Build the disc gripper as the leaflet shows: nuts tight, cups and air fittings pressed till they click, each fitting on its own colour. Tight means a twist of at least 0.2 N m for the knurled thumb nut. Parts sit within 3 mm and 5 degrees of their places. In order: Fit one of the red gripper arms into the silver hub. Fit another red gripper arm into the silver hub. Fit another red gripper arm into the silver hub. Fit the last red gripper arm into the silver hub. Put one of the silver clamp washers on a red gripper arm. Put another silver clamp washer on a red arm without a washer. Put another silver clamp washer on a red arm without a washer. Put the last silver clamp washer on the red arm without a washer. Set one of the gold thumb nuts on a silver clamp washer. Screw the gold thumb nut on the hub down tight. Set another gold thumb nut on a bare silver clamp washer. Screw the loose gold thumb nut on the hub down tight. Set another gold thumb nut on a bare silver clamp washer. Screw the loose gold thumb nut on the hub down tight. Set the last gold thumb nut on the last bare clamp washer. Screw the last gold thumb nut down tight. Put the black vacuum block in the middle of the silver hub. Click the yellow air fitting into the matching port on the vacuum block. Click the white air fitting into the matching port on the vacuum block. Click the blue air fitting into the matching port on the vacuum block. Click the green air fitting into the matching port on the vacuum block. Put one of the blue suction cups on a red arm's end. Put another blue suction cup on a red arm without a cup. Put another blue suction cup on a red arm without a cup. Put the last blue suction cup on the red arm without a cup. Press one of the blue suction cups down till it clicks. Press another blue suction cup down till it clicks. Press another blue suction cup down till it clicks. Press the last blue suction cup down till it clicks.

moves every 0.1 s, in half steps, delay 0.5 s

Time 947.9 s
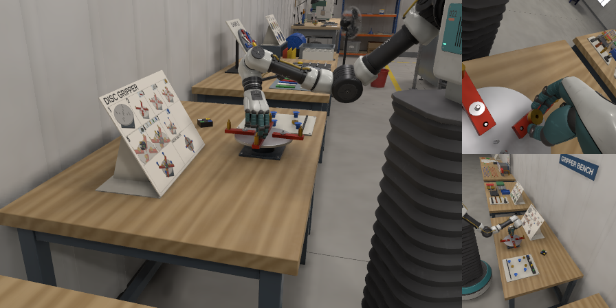C521 R526603568500600500517500402021t514527625i524564626m506564626r490540566l479539559e594564575

R504496498500606500500t502512497i499495498m499493497r500500497l501500497
R504498498499618502500t502513497i499493498r500500497l501501497
R502498497501618503500t503515496m499491497
R502496497501612503500r500500497l500500498
R502496497501598503500i498493498r500500497l500500498
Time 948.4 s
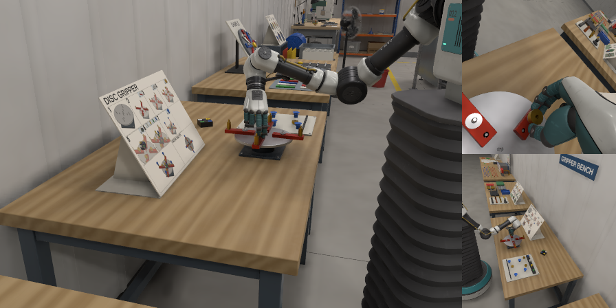C521 R526603568500600501493501400019t514529624i524563625m507563626r490540564l479539558e599566579

R502496497500564500500l500500498
R501496498500528500500
R501496498m500491496r500501498l500501499
Rt503512497i499494498m500492497l500501499
Rt503510497m500493497
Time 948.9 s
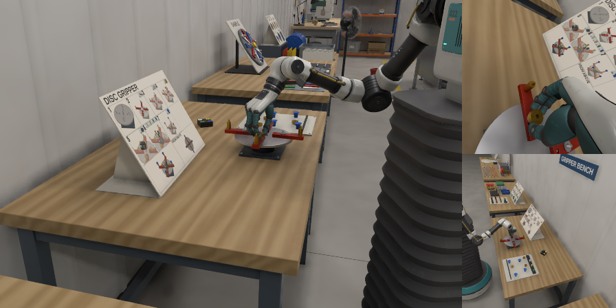C521 R526603568501600500415501448019t514529624i524563625m506564626r490540560l479540554e621574584

Rt501506499i500497499m500496499
R502496497500496500500t500501500i500499500m500499500r500500501
R502496497500484500500t500498500i500502500m500502500l500499501
R501496498500464500500t500497500i500504500m500504500
R501498498503440499500t500495500i500506500m500506500r500499502l500500502
R500498500503412499500t501497500m500505500r500499504l500499503
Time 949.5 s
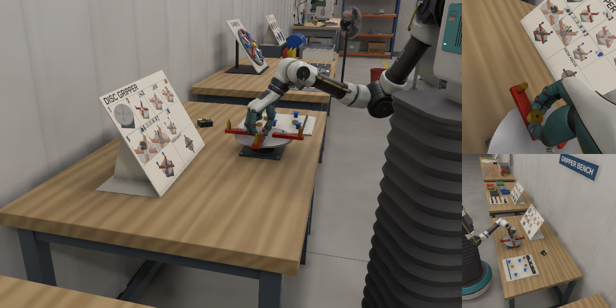C521 R526603568500600500406500466019t514529624i523563625m506563625r491541557l479541552e624577579

R500498500500392500500m500502500l501499503
R500496500498384499500t501500500l501498503
R499496497498388499500r500500502l501499503
R501494496498396499500l500500502
R501494496498420499500r500500502
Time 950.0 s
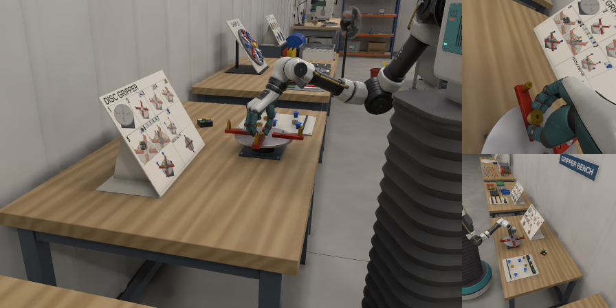C521 R526603568500600501416501446027t514525625i524567625m506568626r491540558l478540553e622574583

R502494497500458500500r499500502l500500501
R504496498500486500500l500500501
Rr500500502l500500501
Rl500501501
Rr500501501
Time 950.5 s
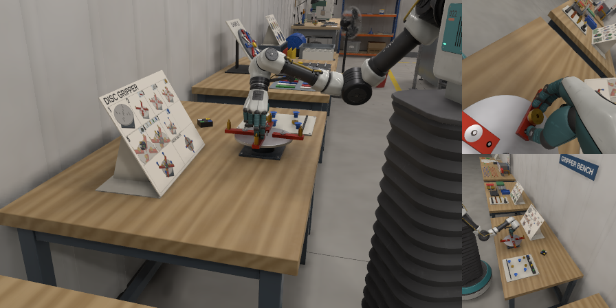C521 R526603568500600501491501400031t515524625i524570626m506570626r491540563l479538557e602567580

hold
Rt500506500i500494500m500494500
R499498497
R499498497500502500500t500506500i500494500m500494500
Rt500501500i500494500m500494500
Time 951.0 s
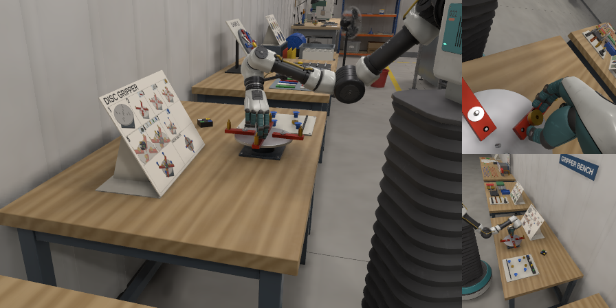C521 R526603568499600500510500401031t515524625i524570626m506570626r490540565l479539559e597565577

R502496497500502500500i500499499m500494499
R502496497500504500500t501512497i499495498m500495497r500500499
R503496499500516500500t502524492i498490496m500491495r500500497l500500497
R503496499500534500500t502526491l501500497
R501496498500562500500t502524492i498489497m500491496r500500497
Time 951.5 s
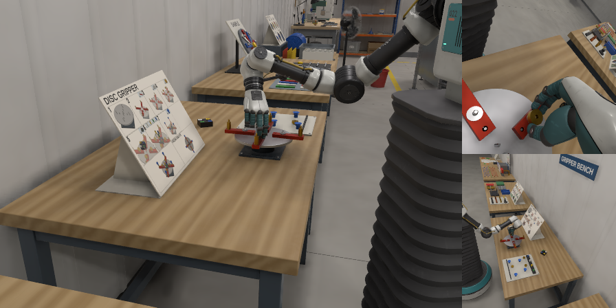C521 R525603568500600500510500400021t515528625i524564626m506564626r490540566l479539559e596565577

R502496497502590501500r500500497l501501498
R502496497502610501500m499490496l501500498
R502496497500618500500r500500497l500500498
R502496497499618502500t505526491i498488496m499488495l500500498
R499496497499616502500t506528489i498487495m500487494r500501497l500500498
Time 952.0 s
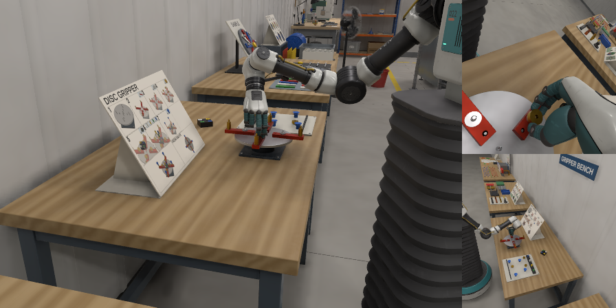C521 R525603568500600500499500400017t515529624i524563625m506562625r490540563l479539557e599566579

R499496497502616501500t508531487i497485494m500485493l500501498
R499496497502616501500r500501498
R499496497503616499500i497486495l500501499
R501496498501618498500t510531487r499501499l500501499
R501496498501618498500
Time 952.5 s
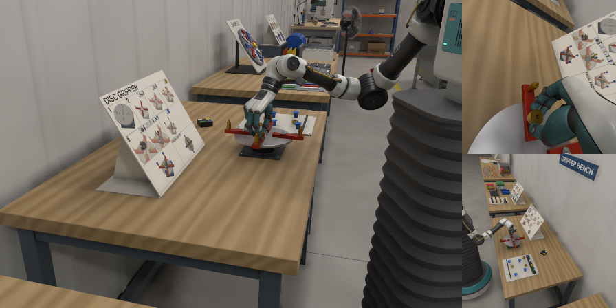C521 R526603568501600500422501438017t512530624i524562625m505562625r490540560l479540554e620573584

R501496496503610499500t514530488r500501499
R501494496504590498500
R500494493501552498500t517529488i496485494r500501499
hold
Rt520528488i495483493
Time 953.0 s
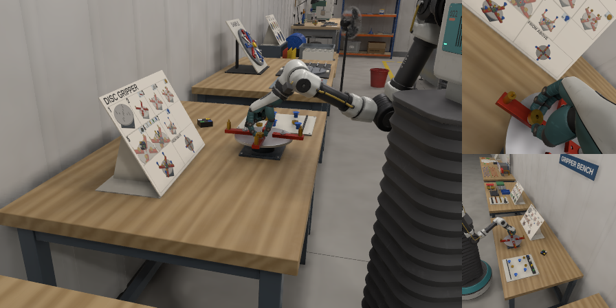C521 R526603568500600499404501530015t508531623i525561625m506562625r490541557l478541552e623584558

R499494494
R499494494501502498500t521529488
R499494494501518498500
R497494493499538497500t522529487m500488494
R497494493499550497500
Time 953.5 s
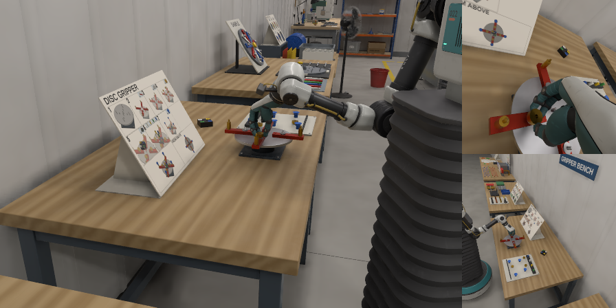C521 R526604568499600499438500579012t506533623i525561625m506560625r490543556l478542551e617583542

R497494493498550499500
R497494493500536500500
hold
Ri497480492m499493496
hold
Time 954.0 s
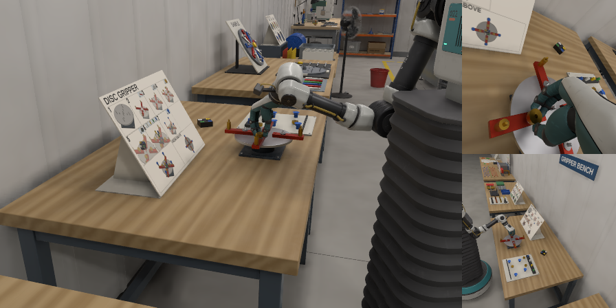C521 R526604568500600500447500585013t507533623i524562625m506560625r490543556l478542551e615583540

Rm500495498
R488494492498508499500m501498500
R488494492498528499500
R488494492500544500500
R487494491500550500500
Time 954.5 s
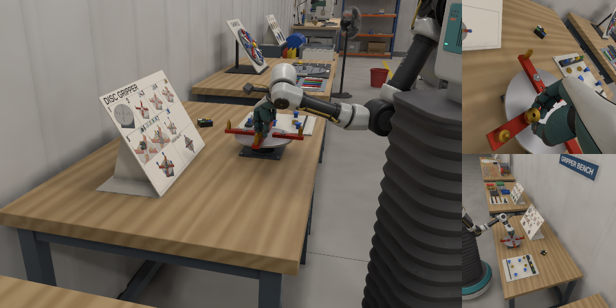C521 R527604568500600500469500595010t510534623i523563625m506555622r490543556l478542551e611581538

R487494491500542500500t509526489i500484494m500494496
R487494491497526501500t510527489i499481494m499492496
R484492494
hold
Rt512519492i498480493m500494498
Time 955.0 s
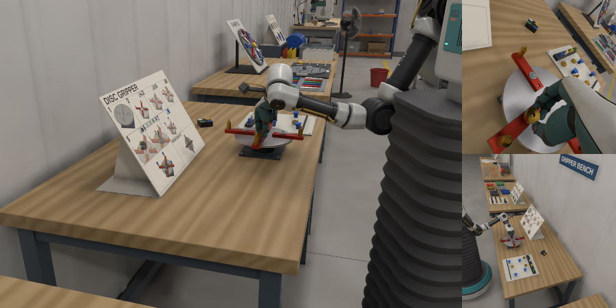C521 R527604568500600500484500599009t509535623i522563625m506554622r490543556l478542551e607579537

Rt513519492m500494498
R486494493500498500500t512514495i498484494m500498499r500500501l500500501
Rt511497502i498497498m501509502r500497503l501498503
Rt509481504i500508499m501520503r500498505l501497505
Rt508478504i500510499m501522503r500498508l500499504
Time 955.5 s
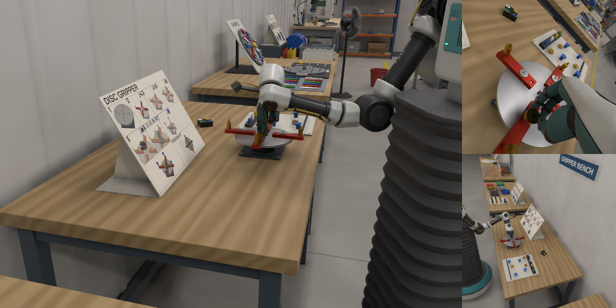C521 R527604568500600500504500600000t505544619i523563626m505550621r490543556l478542551e603577536

R490482493t512478504i499510500m501516502l500500503
R497464498t508488501i499505500m501506501r500500504l500500502
R501444520498502499500t503497500m500501500
R502438547498506499500t500502500i500499500m500499500r500500501l500500502
R499450584500510500500r500500501
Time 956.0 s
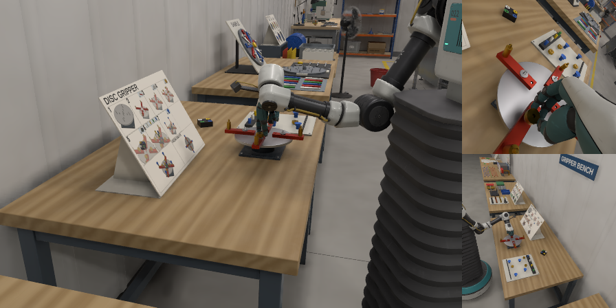C521 R527603568500600500504500600008t504539621i524565625m506559624r490540559l479539554e603577536

R494472614501512498500l501500502
R492490631501514498500
R492496634500516500500
R493496633500516500500
R496494632502516501500
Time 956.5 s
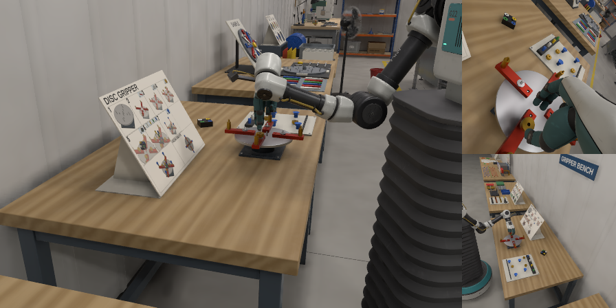C521 R525595571500600499505501600039t516519624i524573625m506573625r490540565l478539558e599575539

R502494634502518501500
R512494633502518501500
R531494626502518501500
R550496623502518501500
R578496607502518501500
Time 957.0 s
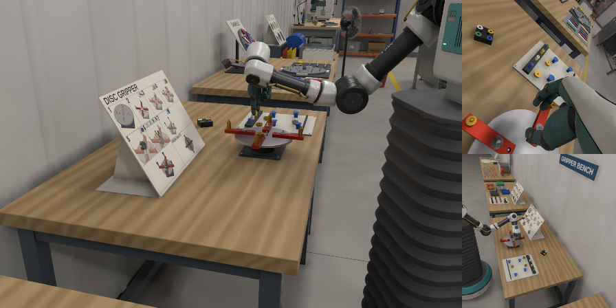C521 R522592602500600499517501598037t515521625i524573625m506573625r490540566l479539560e593568563

R599496590502518501500
R619496567500518500500
R625498550500518500500
R621510538500516500500
R611526531500512500500
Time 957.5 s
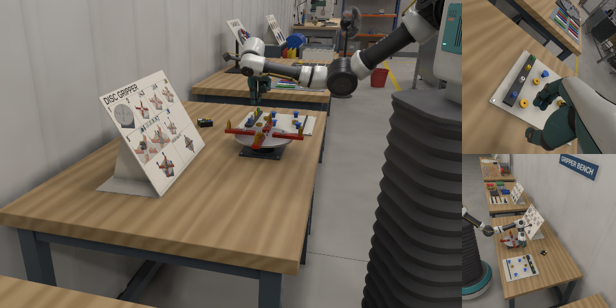C521 R526592635500600499532501595037t515521625i524573625m506573625r490540566l479539560e593558581

R596546526498512499500
R570568518498510499500
R544580510498510499500
R521576502500506500500
R506552499
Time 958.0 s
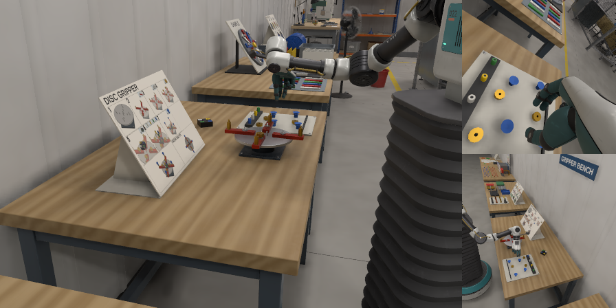C521 R553593653499600500546500589037t515521625i524573625m506573625r490540566l479539560e619555605

R501526498
hold
hold
hold
R502508497
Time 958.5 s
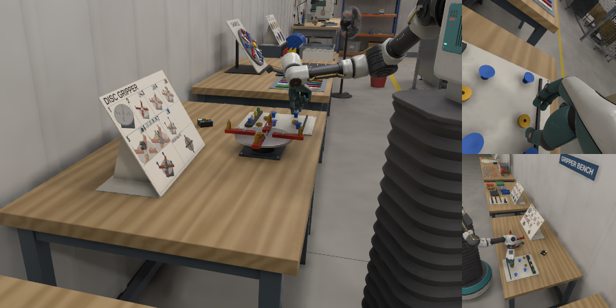C521 R569609657500600499553501585037t515521625i524573625m506573625r490540566l479539560e633552610

R503520499501502498500
R503524499
R501520498
R499514497
R501510498
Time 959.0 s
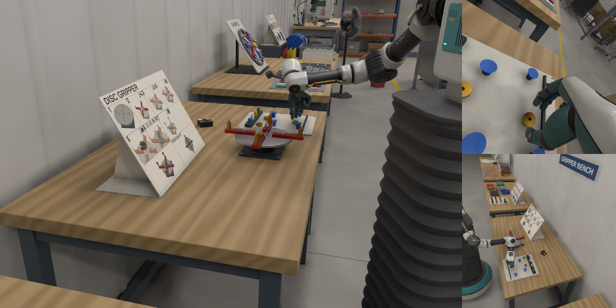C521 R569613658500600500553501585037t515521625i524573625m506573625r490540566l479539560e632555608

hold
hold
hold
R499498497t500505500i500496500m500495500
hold
